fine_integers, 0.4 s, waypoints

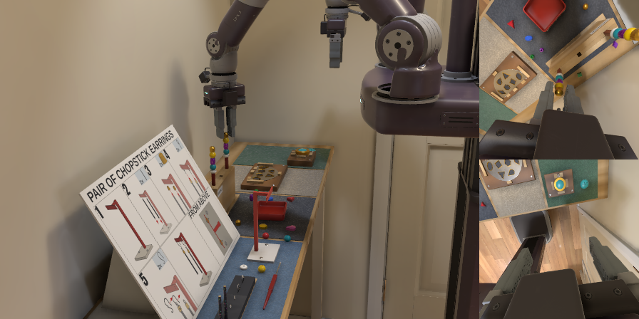R 238 -338 1127, 0 0 -100, 0 -100 0, 94. L 488 4 994, 0 0 -100, 79 62 0, 20. Base. Camera 117 1372 1389, 23 -92 -31, -97 -23 -2
23839,-33791,112736,31369,4,-65,9400,48848,400,99437,-13709,-28254,48,2005,0,0,0

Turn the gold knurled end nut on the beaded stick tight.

23859,-33785,112734,31365,5,-61,9400,48909,417,99341,-9614,-29948,-16,2005,19,3,0
